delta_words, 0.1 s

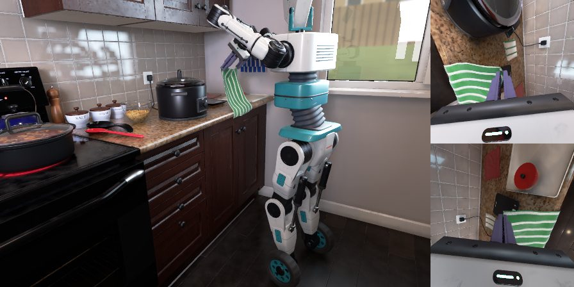R 149 66 1823, -60 70 39, 59 72 -38, 2. L 49 66 1666, -61 69 39, -58 -72 37, 8. Base. Camera 1226, -1 31 95, 100 3 0

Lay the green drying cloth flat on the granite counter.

R left 6 down 3 away 4 tipaway 0 open 1 L left 7 down 4 away 4 tipnear 1 close 2 B500500500
